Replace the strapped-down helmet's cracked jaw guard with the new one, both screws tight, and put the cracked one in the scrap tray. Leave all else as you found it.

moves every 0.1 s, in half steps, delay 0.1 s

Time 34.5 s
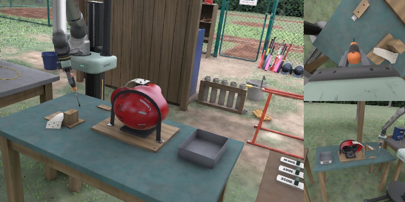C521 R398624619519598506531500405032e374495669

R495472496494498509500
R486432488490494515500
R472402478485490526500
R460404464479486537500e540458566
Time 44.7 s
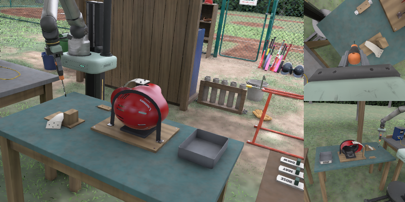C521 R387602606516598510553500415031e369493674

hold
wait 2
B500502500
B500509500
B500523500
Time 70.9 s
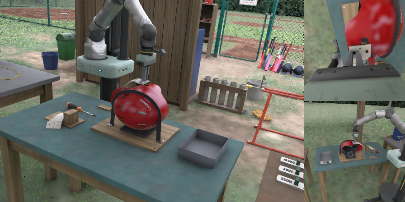C521 R499601582500600500458500409008e459507655

R500500500501394498500
R500498500501394498500
R500498500500394500500
R502498501500394500500
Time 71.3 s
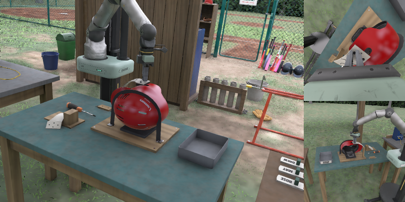C521 R499601582500600500537500407008e453507651

R502498501500394500500
R499498502500394500500
R499498502500394500500
R499498502500394500500
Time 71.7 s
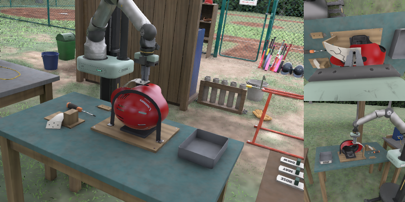C521 R499601581500600500593500462008e448507648

R499498502500394500500
R499498502502394501500
R499498502502394501500
R499498502500394500500
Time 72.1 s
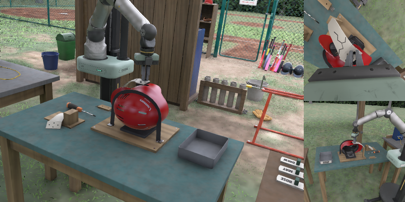C521 R499601581500600500591500541008e443508645

R499498502500394500500
R499498502500394500500e472512480
R497498501500394500500
R497498501500394500500
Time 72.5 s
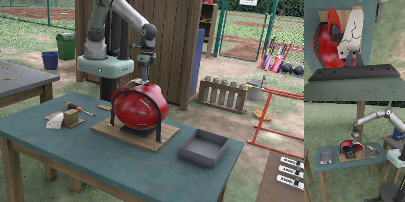C521 R499601582500600500533500594008e438510641

R497498501500394500500
R497498501500394500500
R498498499500394500500
R498498499499394502500
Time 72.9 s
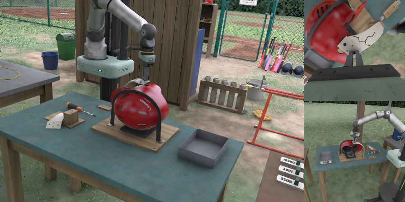C521 R499601582500600500454500589008e433513637

R498498499499394502500
R498498499500394500500
R498498499500394500500
R498498499500396500500e477522482
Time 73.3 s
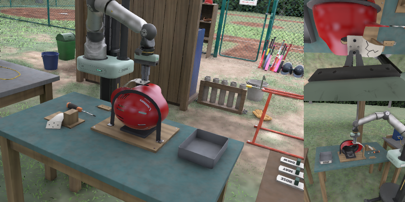C521 R499601582500600500404500528008e429517634

R498498499500394500500
R498498499500394500500
R498498499498394499500
R498498499499402497500
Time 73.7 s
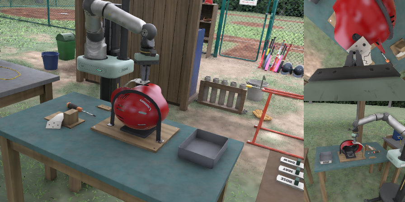C521 R499601582499600500413500451008e425522630

R498498499500440500500
R500498500500478500500
hold
hold
